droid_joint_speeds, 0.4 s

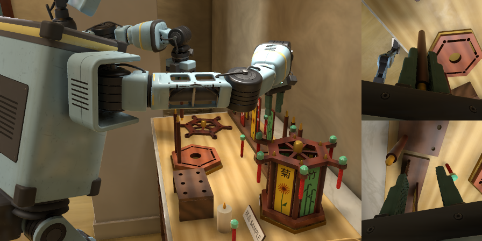R joints 103 46 -72 63 80 -99 120, 598 -421 214, -1 0 -100, -97 26 1, 40. L joints 117 -3 -90 69 -84 92 -107, 498 -80 246, 0 0 -100, 0 -100 0, 14. Torso joints 451. Base. Camera -462 -937 683, 68 61 -40, 66 -75 -3

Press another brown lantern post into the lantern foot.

[0.00, 0.00, 0.00, 0.00, 0.00, 0.00, 0.00, 0.63, 0.04, -0.39, 0.04, -0.30, 0.03, 0.03, 0.10, 1.00, 0.000, 0.000, 0.000, 0.000]
